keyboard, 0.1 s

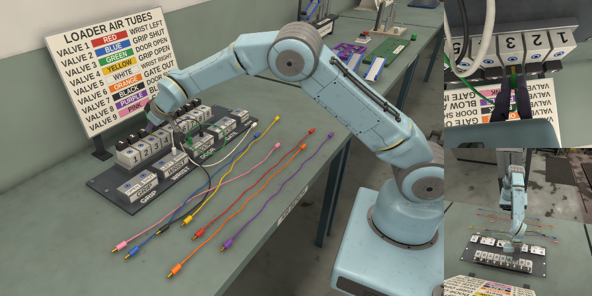R -234 508 854, -54 79 30, -47 2 -88, 12. Base. Camera 1472, -2 57 82, 100 3 0

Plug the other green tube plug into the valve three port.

> x12
